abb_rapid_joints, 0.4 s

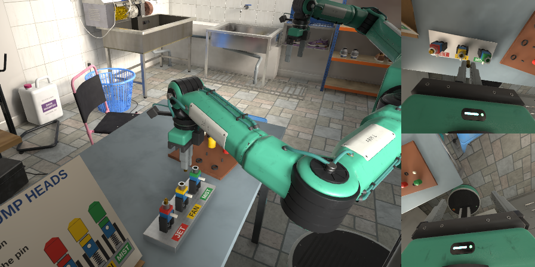R joints 112 39 -90 101 -70 100 -116, 549 -171 317, 0 0 -100, 0 -100 0, 110. L joints 90 87 -82 101 92 -97 30, 478 579 172, 1 -1 -100, 28 -96 1, 10. Torso joints 553. Camera 30 1045 642, 56 -66 -50, -75 -66 3
T_ROB_R: MoveAbsJ [112.4,39.5,-90.1,101.4,-70.1,100.2,-116.3], vmax, fine, tool0;
T_ROB_R: g_MoveTo 110.0;
T_ROB_L: MoveAbsJ [89.5,86.8,-82.1,100.8,91.6,-96.7,30.4], vmax, fine, tool0;
T_ROB_L: g_MoveTo 10.0;
Set_torso [552.6];

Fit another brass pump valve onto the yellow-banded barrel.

T_ROB_L: MoveAbsJ [87.2,88.8,-83.0,99.8,90.6,-93.7,27.3], vmax, fine, tool0;
T_ROB_L: g_MoveTo 8.1;
